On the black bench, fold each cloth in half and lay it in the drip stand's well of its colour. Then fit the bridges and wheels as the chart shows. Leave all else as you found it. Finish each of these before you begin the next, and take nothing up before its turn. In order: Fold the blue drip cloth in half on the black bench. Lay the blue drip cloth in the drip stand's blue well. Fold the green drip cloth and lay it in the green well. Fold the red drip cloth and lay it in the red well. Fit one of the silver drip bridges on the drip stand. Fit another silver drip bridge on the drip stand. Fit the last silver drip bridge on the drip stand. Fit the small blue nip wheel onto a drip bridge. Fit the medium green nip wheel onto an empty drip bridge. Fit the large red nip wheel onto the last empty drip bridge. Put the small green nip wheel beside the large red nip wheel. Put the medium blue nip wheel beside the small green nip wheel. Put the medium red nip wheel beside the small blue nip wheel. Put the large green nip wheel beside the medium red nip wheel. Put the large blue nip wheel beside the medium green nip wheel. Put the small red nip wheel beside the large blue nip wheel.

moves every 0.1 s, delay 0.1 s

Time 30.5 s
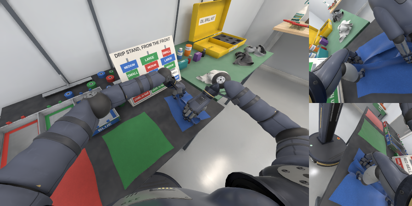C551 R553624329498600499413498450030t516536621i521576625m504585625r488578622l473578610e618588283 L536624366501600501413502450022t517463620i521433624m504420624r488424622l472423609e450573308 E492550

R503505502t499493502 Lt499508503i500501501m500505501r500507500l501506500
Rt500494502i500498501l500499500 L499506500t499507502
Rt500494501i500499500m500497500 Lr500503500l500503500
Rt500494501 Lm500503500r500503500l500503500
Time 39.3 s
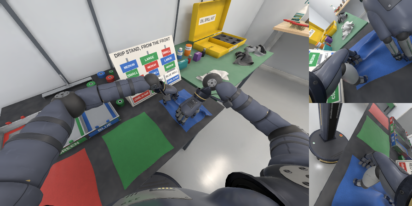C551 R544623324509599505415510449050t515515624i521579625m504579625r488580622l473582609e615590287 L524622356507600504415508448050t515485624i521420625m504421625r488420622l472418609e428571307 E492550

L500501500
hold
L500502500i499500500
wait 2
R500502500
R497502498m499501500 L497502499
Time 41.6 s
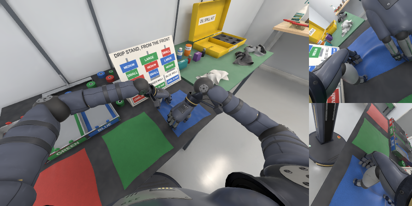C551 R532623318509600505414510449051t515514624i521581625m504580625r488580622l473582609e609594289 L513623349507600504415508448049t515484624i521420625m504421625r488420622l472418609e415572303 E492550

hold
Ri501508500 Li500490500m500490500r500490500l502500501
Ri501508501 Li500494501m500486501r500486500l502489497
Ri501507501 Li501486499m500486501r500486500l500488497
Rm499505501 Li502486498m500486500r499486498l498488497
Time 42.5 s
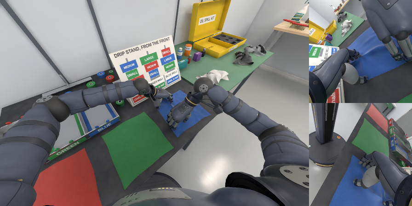C551 R532623318508600505414510449052t515514624i521581626m504582626r488580622l473582609e609594290 L513623349507600504415508448077t515487624i523396623m504393625r486393620l470398603e415572303 E492550

Rm500501501 Li501487495m500486496r499487494l498492494
Li501487494m500486495r499489495l498492494
Li501487493m500489496r499491496
Ri500506500m499501501 Li501490494m500491497
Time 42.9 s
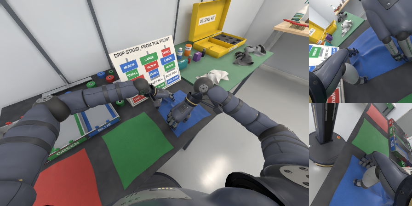C551 R532623318508600505414509449051t515514624i521580626m504581626r488580622l473582609e609594290 L513623349507600504415508448095t515487624i524378616m504375620r485377613l468391599e415572303 E492550

Li500493495m500494498r499495498l499496497
Ri500505500 Li500495496m500495498r500495498
Rm500501500 L494506498i500495496m500495498r500495498l499496497
Ri501505500 L491505497m500495498r500495497l499496497
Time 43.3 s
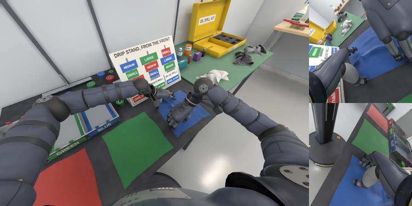C551 R532623317508600505414509449051t515514624i521580626m504580626r488580622l473582609e609594290 L513623349507600504415508448096t515488624i524370610m504367617r485370610l467387597e415572303 E492550

Rm500501500 L490505496m500496498l499496497
Ri501504500m500500501 L491505496500500500500m500496498l498496497
L492505496l498497496
L492504496l499498498
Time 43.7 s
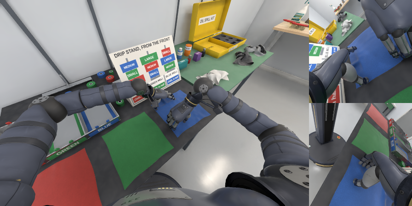C551 R532623317508600505414509449051t515514624i521580625m504580625r488580622l473582609e609594290 L510623348506600504415508448096t515492625i525367608m504361614r484366608l466383593e412572302 E492550

L492504496l499497497
L492504497
Ri500504500 L492504497l500498498
L493504497l501500500
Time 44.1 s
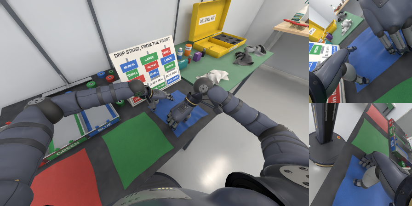C551 R532623317508600505414509449051t515514624i521580625m504580626r488580622l473582609e609594290 L507623346506600504415508448096t516494625i525367608m504360614r484366608l465381590e410572301 E492550

L495504498l500501501
Ri500503500m500501500 Ll500501501
Rm500501500
Ri500502500
R500503500t500496500i500506500m500504500r500504500l500504500 L497503500t499509499i498517511m500530511r503532514l505511509
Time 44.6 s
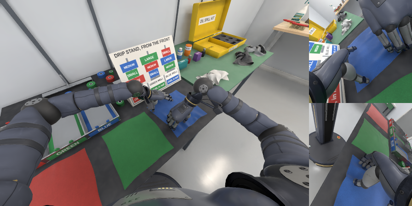C551 R532623317508600505414509449051t515514624i521581625m504580625r488580622l473582609e609594289 L506623346506600504415508448096t516494625i525367608m504360614r484366608l465382591e409572301 E492550

R500499500i500507500m500505500 L497500500t499502499i496539517m500546511r503539514l507522515
R500494500m500506500 L498495500i497537515m500540509
R499489500 L499489500i498530507r501517502
R500487500i500498500m500500501 L500486500t499499500i500517502m500511501r500512500l501505503
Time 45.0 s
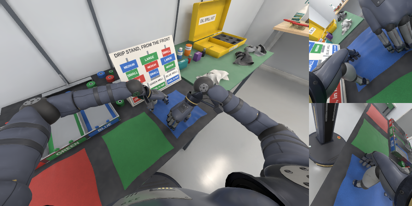C551 R532620317509600505414510449060t515511624i521587625m504585625r488584622l473586609e609593290 L506620345506600504415507448076t516496624i521406625m504404625r487405622l472403606e408571300 E492550

R501491500500499500500i500496500m500498500 L501491500500499500500t499498500i500506500m500512500r500511500l501506503
R502497501499498501500 L502496501499498501500t499497500i500504500r500505500l501508503
R503500503499497502500 L503499503499497501500t500495500i500503500m500505500r500504500l500508502
R506500504499497502500 L505500505499497501500t500498500i500503500m500502500l500505501
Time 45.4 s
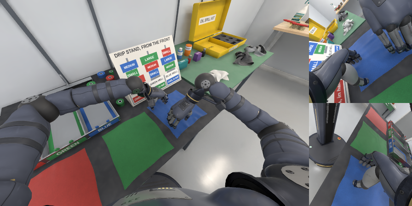C551 R533618318507600504416508447058t515510624i521584625m504583625r488584622l473586609e609592291 L507618346505600503416506446062t515492625i521415626m504416625r487414622l473411609e409570301 E492550

R508500505498497502500 L508500506499497502500t500498500l500503500
R510500506498497501500 L510500508500497502500t500499500i500501500m500502500
R511501507499497501500 L511501510500497501500t501492499i500504499m500503499
R512501508499497502500 L512501511499497501500t500500499i500501500m500501500
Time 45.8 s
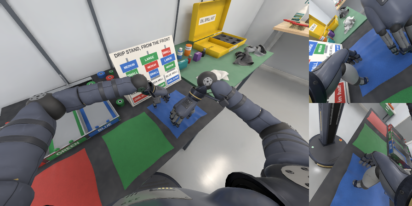C551 R537618320505600502418505443058t515510624i521583625m504583625r488584622l473586609e611592290 L510618349503600502419504442057t515489625i521418625m504417625r487416622l473414609e415569304 E492550

R514501510499497502500 L514500512499497501500t500501500i500499500m500499500
R516500510499496501500 L515500513499497501500
R516500510499497501500 L514501513499498501500
R513500509499498501500 L513501512500498501500
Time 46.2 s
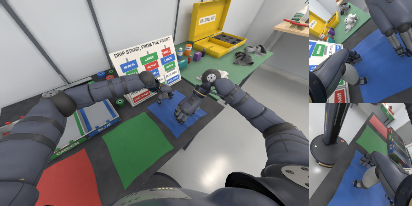C551 R543618324502600501421502439058t515510624i521583625m504583625r488584622l473586609e612590289 L517618355501600500421501439058t515490625i521417625m504417625r487416622l473414609e424569307 E492550

R510501507499498501500 L510500509500498501500
R507500505 L507500506
L503500503
hold
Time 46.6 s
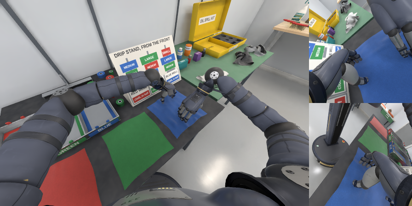C551 R546618327501600500422500437058t515510624i521583625m504583625r488584622l473586609e613589289 L520618358500600500422500437058t515490625i521417625m504417625r487416622l473414609e428568308 E492550

R499500500
hold
R500501500 L500501500
R500502500 L500502500
R499504500 L500504500e501497501
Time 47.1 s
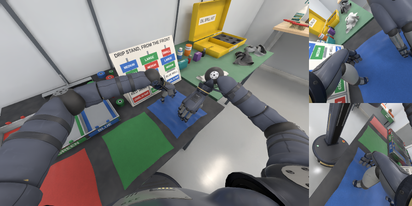C551 R546618327501600500422501437058t515510624i521583625m504583625r488584622l473586609e613590289 L520619358500600500422500437059t515490625i521417625m504417625r487416622l473414609e429569308 E492550

R498506500 L500506500e502499501
R499508501 L500506501
R499508501501500501500 L501506500
R499506500 L500506500500500501500
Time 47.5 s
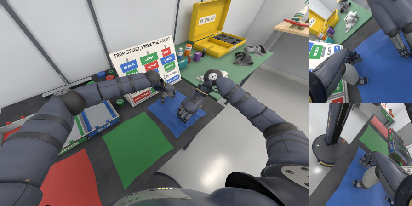C551 R546621327501600500422501437058t515510624i521583625m504583625r488584622l473586609e612591289 L520621358500600500422500437059t515490625i521417625m504417625r487416622l473414609e429569308 E492550

R499504500 L500505500
R499503500 L500503500
hold
hold
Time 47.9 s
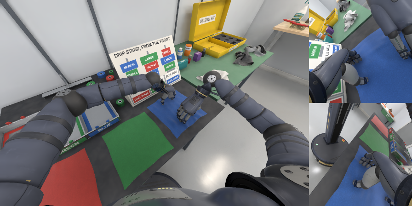C551 R545623327500600501422500437058t515510624i521583625m504583625r488584622l473586609e612591288 L520623358499600500422499437059t515490625i521417625m504417625r487416622l473414609e430570308 E492550

hold
R500501500 L500501500
R500502500 L500503500
R500504500 L500504500
R500505500 L500506499
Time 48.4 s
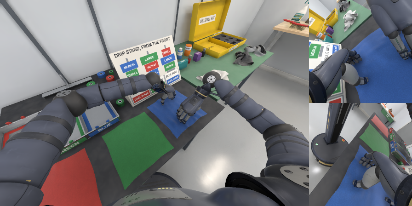C551 R545624327500600501422500437058t515510624i521583625m504583625r488584622l473586609e612591289 L520623359500600500422500437058t515490625i521417625m504417625r487416622l473414609e430570308 E492550

R500506500
Rm500501501 L500506500
R501505501
Ri500501501 L500507500
Lt501499499
R501504501t500501500
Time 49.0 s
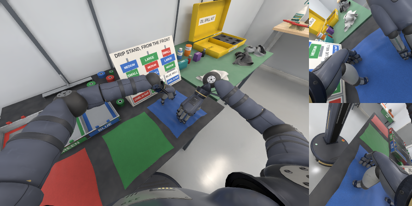C550 R545624328499600501422500437058t515510624i521583626m504583625r488584622l473586609e612592289 L520624359500600501422500437058t514491624i521417625m504417625r487416622l473414609e430570308 E492550

Rm500502501 L499506500m501499501
Rt500501500i500502500 Lt501498500i501499500
hold
Lt501499501
Rm501502501
Lm501499501
L500506500498500501500
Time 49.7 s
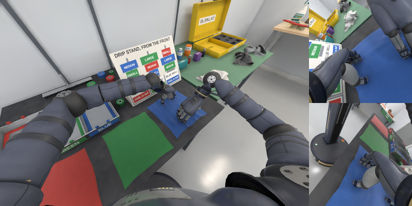C551 R545624328499600501422500437058t515510624i521583626m504583625r488584622l473586609e612592289 L520624359500600501422501437058t515490624i522417625m504417625r487416622l473414609e430570308 E492550

R500505500i499501500 Lt500499500m500498501
Li499499500m500498501
L500507499499500501500
Li499499501
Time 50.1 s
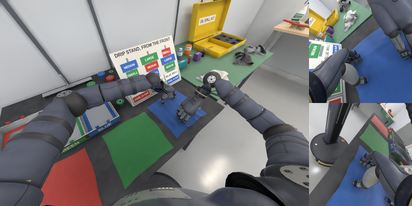C550 R545624328499600501422500437058t515510624i521583626m504583625r488584622l473586609e612592289 L520624359500600501422500437058t515490624i521417625m504417625r487416622l473414609e430570308 E492550

hold
hold
Rt500506500i500496499m500496500r500495500l500494500 Lt500494500i500504500m500504501r500505500l500505500
Rt500505500i500496500m500495500 Lt500495500i500503499m500505500
Rt500505500i500495500r500495500 Lr500505500l500505500
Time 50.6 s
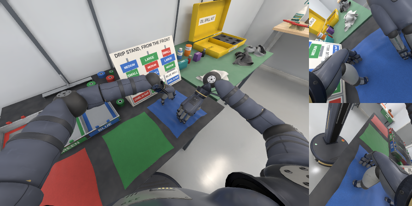C550 R545624328499600501422500437056t515511624i521582625m504582625r488582622l473583609e612592289 L520623359500600501422501437056t515488624i521417626m504418625r487418622l473417609e430570308 E492550

Ri500495500m500495500r500495500l500495500 Lt500495500i500504500m500505500r500505500l500505500
R501504501t500505500m500501500r500495500l500494500 Li500505500m500501500r500505500l500505500
Rt500505500i500495500m500501500r500495500 Li500505500r500505500l500505500
Rt500499500i500495500r500495500l500495500 Li500505500r500505500l500505500
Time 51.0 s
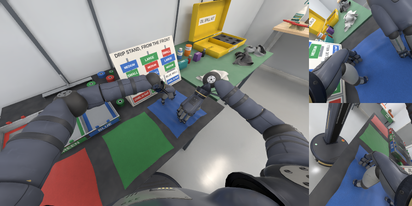C550 R545624328499600501422500437053t515513624i521579625m504582625r488575622l473576609e612592289 L521623359500600501422501437053t515487625i521420625m503418625r488424622l473423609e430570308 E492550

R501505501t500499500r500495500l500495500 Lm501500500r500505500l500505500
Rt500507500i500496500m500498500r500502500l500503500 Li500501500r500505500l500505500
Rt501521497i500490499m500495500 L499508500t501492499i500505499m500503500r500497500l500496500
Rt503534492i500483497m500492499 Lt502479496i500512498m500506499
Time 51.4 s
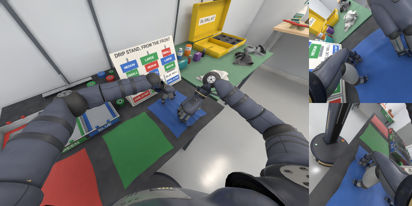C550 R545624328499600501422500437052t515513625i521579626m504581625r488573622l472573609e612592289 L520624359500600501422500437053t515487625i521420626m504418625r488430622l472429609e430570308 E492550

Rt503536490i500480496m500490498r500499500l500501500 Lt503466492i500519497m500510499
Rt502524492i500478496m500489498r500495500l500495500 Lt503467490i500519496m501512498r500501500l500501500
Rt501513495i500483496m500489498r500492500l500492500 Lt502478492i500516496m501514498r500505500l500505500
R502504501t500506498i499486496m500491499r500491500l500491500 Lt501489496i500510498m501516498r500507500l500508500
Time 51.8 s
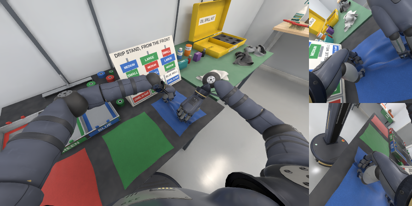C551 R545624327499600500422500437001t518550615i521563623m504569623r488572622l472574609e612592289 L521624359500600501422501437009t517454617i521439622m504421624r488426622l472424609e430571308 E492550

R501504501t500505499i499488497m500493500r500492500l500493500 L497507498t500495499i500507499r500507500
R502505501t500506498i499487497m500495500r500494500l500494500 L498507499t500495499i499507499m500512499r500506500l500506500
Rt501507498i500487497m500496500r500496500l500495500 Lt500493498i499508498m500510499r500506500l500505500
Rt501509496i500485495m500496499r500496500l500495500 Lt501492497i499509497m500510499r500505500l500505500
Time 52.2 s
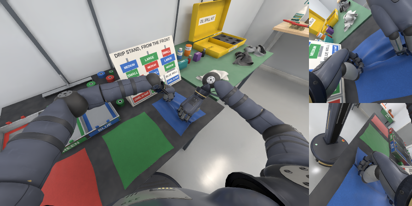C550 R545624327499600500422500437000t517552616i520558623m504561623r488563622l472565609e612592289 L521624359500600501422501437000t517450616i521443622m504432623r488435622l472432609e430571308 E492550

Rt502508496m500496499r500496500l500496500 Lt501491496i500510497m500509499r500504500l500505500
Rt502509496i499485495m500496499r500496500l500496500 Lt502490496i500511497m500506500r500504500l500504500
Rm500497500 L498507500i500512496m500504500l500504500
Rt502510496r500498500 Lt502490496i499513496m500504500r500504500l500503500
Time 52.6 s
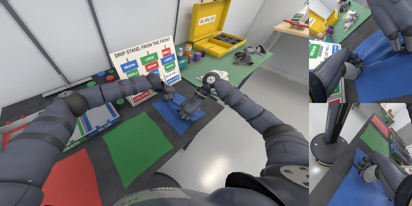C550 R545624328499600500422500437000t516553616i521558624m504557622r488558622l472560609e612592289 L521624359500600501422500437000t516449616i521443623m504441622r488439622l472438609e430571308 E492550

Rt502511495i500484494m500497500r500498500l501498500 Lt502489495i499514495m500504499l500503500
Ri500483494r500497500 Li499515495m500504499r500503500l500503500
Rt499485507i500504501m500503503r500497500l500498500 Lt503488494i499516494m500504499r500503500
Rt499488507i499504501m500500502r500494500l500495500 Ll501502500
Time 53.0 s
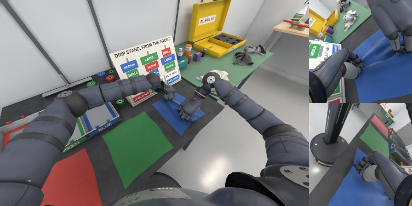C550 R545624328499600501422500437000t516553617i522557624m504555623r488555622l473557609e612592289 L521624359500600500422501437000t515448617i521443624m504444623r487444622l472442609e430571308 E492550

Rm500499502r500494500 Lt503487494m500504499r500502500l501502500
Rt500497503m500497501r500494500l500495500 Lt503486493i500517494r500502500
Rt500499502m500499501l500495500 Lm500504499
Rt500500502m500501501 Lt504486492r500502500l500502500
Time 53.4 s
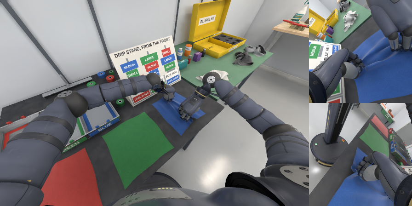C550 R545624328499600501422500437000t515545623i521559624m504556625r487549622l472552609e612592289 L521624359500600501422501437000t515448618i521443625m504445623r487446622l473444609e430571308 E492550

Rt500501501m500502500 Lt503485492i498518493m501505498
Rt500502500i500501500m500499500r500503500l500501500 Lt503485492r500502500
R501507501t501511494i500494498m500495498r500505499l500506500 Lt500512506i498498500m500499502r500504500l500503500
R501506501t503522488i500487496m501491497 L499508498t500510506m500501502r500505500l500505500
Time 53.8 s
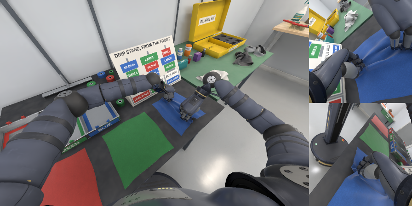C550 R545624328499600501422500437000t515548624i521560625m504557625r488549622l472550609e612592289 L520624359500600501422501437000t516448618i523444625m505446623r487448622l473446609e430571308 E492550

R501504501t504527483i499484494m501490496r500503500 L499507498
R502501501t504524485 L499504500t500504504m500503501
R502498501 L499501500t500500502i500498501m500504501
R501495501t504521487 L499498499t500498501
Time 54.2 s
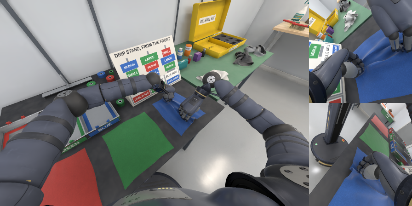C551 R545623327500600500422500437000t515553621i520560625m504553624r488553622l472555609e612591289 L520623359500600500422500437000t515455624i521443625m504447625r487453622l473451609e430570308 E492550

R500492500 L499495499m500505500
L499495500t501488496i500508498m500506498
Lt502476489i499515495m500508495
R500500500 Lt504465482i499520492m501511494
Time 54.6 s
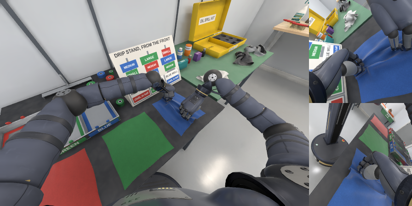C551 R546621327500600501422501437000t515553621i520560625m504553624r488553622l472555609e612591289 L520622358499600500422499437000t516453625i521443625m504451626r487453622l473451609e430569308 E492550

L500500500
Rt504519489i500485494m500494497
Rt502511494i500490497m500497499
Rt501503498i501495499m500499500
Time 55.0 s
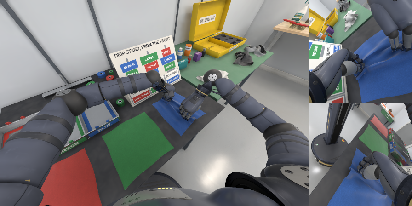C551 R546621327500600501422500437000t515553621i521560625m504553624r488553622l472555609e612591289 L520621358499600499422499437000t516447623i523442626m505454624r487453622l473451609e430569308 E492550

R500500500t500494501i500500501m500501501 L500500500
R500498500t499493502i500501501m500502501 L500498500
R500495500t499495501 L500495500
R500493499 L500492500
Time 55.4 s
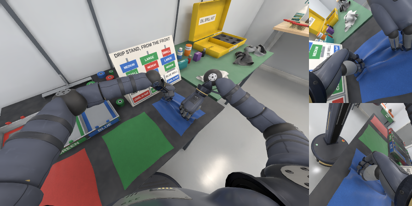C551 R545620327500600501422500437000t515547622i521561626m504554625r488553622l472555609e612590289 L520620358499600499422499437000t516446622i523442626m505454624r487453622l473451609e430569308 E492550

R500492499t500507497i500495498m500498499 L500491500i497521491
R500491500t502520490i499488495m500494497 L500490500
R500491500t499493502i500498500m500498500r500498500l501498500 L500490500t499512502i496502499m499495501r500496500l500496500
R500492500t499492503i500498501m500496501 L500492500
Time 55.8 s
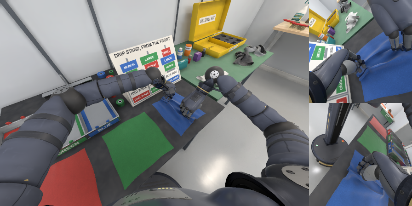C551 R546616327500600501422501437000t515550621i521558625m503554625r488553622l472555609e612589290 L520616358499600500422499437000t516434617i525453622m505457622r487452622l473450609e430567308 E492550

R500493500 L500494500i496492503
R500495500i500495500l500499500 L500495500t503494496i497509496m500499500r500499500
Ri500494500 L500497500t502502502i499504498m499496502
R500499500t500507497i499494498m501497498 Lt501510506i500499499m499493503
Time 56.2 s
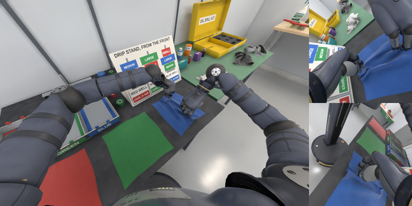C551 R546614327500600501422500437000t514542624i521554626m504551626r488551622l473553609e612589291 L520614359499600499422499437000t513437616i521452623m504458621r487449622l472447609e430566308 E492550

Rt502520491i499489495m501494497 Lt500517509i501494501m498491504
Rt503528486i499485492m501492495 Li501494500
Rt502518492i499490496m500495497 Lt499518508i501495500m498492503
R502500501t501512494i498493496m500496497l500501500 L502500501t499519507i502496499m498492502
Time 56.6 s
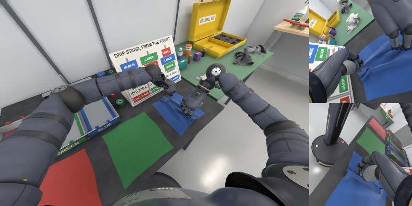C551 R546614327500600501422500437000t515549621i524551625m504550625r488551622l472553609e612589291 L520614359499600499422499437000t513437618i522449622m504456621r487449622l472447609e430566308 E492550

R507500504t500500498i497499499m500501499r500504500l500504500 L507500505501500498500t499520507i502493501m498489503r500496500l500496500
R514500508t500488501i500506500m500508500r500508500l500505500 L514500509503501496500t498529508i502491501m498485503r500495500l500494500
R520501512t499482502i500510501m499511501r500510500l500508500e507490499 L520500513504502495500t498527507i502488503m498485503r500491500l500494500
R522501514m500508501l500508500e509485499 L523501516504502494500t498524506i502491502l500494500
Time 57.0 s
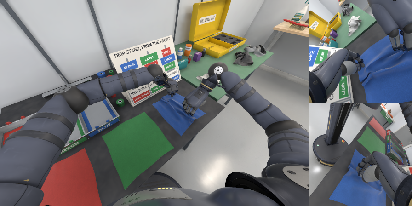C551 R551614331500600501422500437002t514540622i522557625m504557625r488558622l472558609e614586290 L526614362504600503421505438000t514443620i524446620m503448622r487444622l472442609e434567309 E492550

R522502514t500490502m500505501r500504500e507488499 L521502516505501494500i502490503m499489503l500494500
R520502512t501497501i500501500 L519502514505501494500t499517503i500495502r500497500
R516503510m500501500 L516503511505502493500i499498501
R514503508i499499500 L513503509505502493500t501505500i498500501m501500500
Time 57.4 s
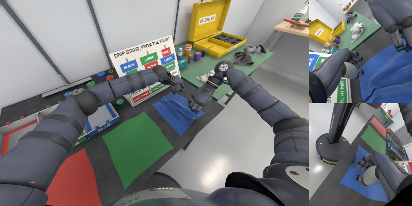C551 R560615336500600500422500437016t514531624i522563626m504562626r488562622l472564609e616583290 L535615369513599509421516441016t512468626i525436624m502437624r487438622l472436609e441571308 E492550

R511504507t501501501 L510503508505501493500i498501501
R509505505 L508504505505501494500t502500499m501501500
R505506503t501501501i500499500 L505505503505501494500i498501500e497504499
R503507502 L502507501504502495500t501499499i499501500e496502500
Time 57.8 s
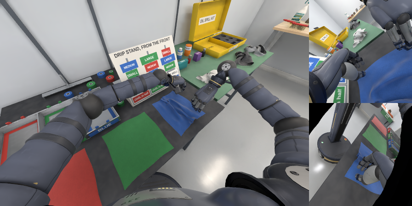C551 R564617338500600500422500437015t515531625i521562626m504562626r488562622l472564609e616583289 L539617372523596516422528444017t514469625i523437625m503438624r487438622l472436609e442574308 E492550

R501510501 L500510501502501497500i499501500e497502499
R500512500 L499512500m501500501e500502500
R499511499 L500511500t501499500i499501501m501501501
R500508499 L500507500
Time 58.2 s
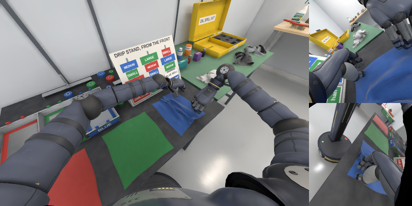C551 R564622339500600500422500437015t515532625i521561626m504562626r488562622l472564609e616584289 L539621372526595518422531445015t514468624i522438625m503438625r487438622l472436609e441575307 E492550

R500504500 Lt501500500
L499501500
hold
L500500500
hold
L500501500
R500501500 L500502500
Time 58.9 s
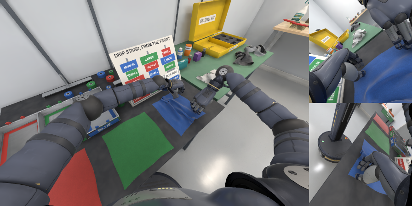C551 R564623339500600501422500437015t515532625i521561626m504562626r488562622l472564609e616585289 L539622372525595518422531445014t515467624i521439626m504439625r487438622l472436609e441575307 E492550

L501503500
R500501500499500500500
R500502500
hold
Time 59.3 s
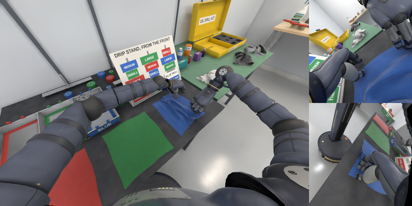C551 R564623339500600500422500437015t515532625i521561626m504561626r488562622l472564609e616585289 L539622372525595518422531445014t515467624i521439626m504439625r487438622l472436609e442576307 E492550

Rt500501499
Lt501502501
Ri500501499
hold
Lt501502500
hold
R501502501t501502500m501499500r500495500l500495500 L502503501
R503502502t501506499i500498500m501498499 L505503502
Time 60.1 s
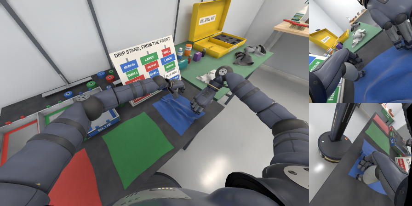C551 R564623339500600500422500437014t515532624i521562625m504561625r488562622l472564609e616585289 L539622372525595518422531445014t515467624i521439626m504439625r487438622l472436609e442575308 E492550

R505502503t501508498i500497499m500497499 L507503504t501502501
R506503503 L509502504
R507502503t500503499i500498500r500499500l500499500 L510502505
R507502504t500499500i500499500 L510502505t501498500
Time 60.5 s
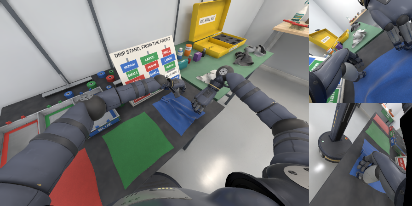C551 R566624340500600500422500437005t516539622i521560624m504559625r488557622l472559609e616585289 L542622374525595518422531445017t515471625i521439626m504439625r487438622l472436609e447575308 E492550

R507503504t500497501i500500501 L509502504t501497500
R507503504t499493502i500500501m500503501r500504500l500503500 L509501504t501496499
R508503504i500498500r500506500l500506500 L510500505
R509503504i500496499r500505500 L510500505t500498499
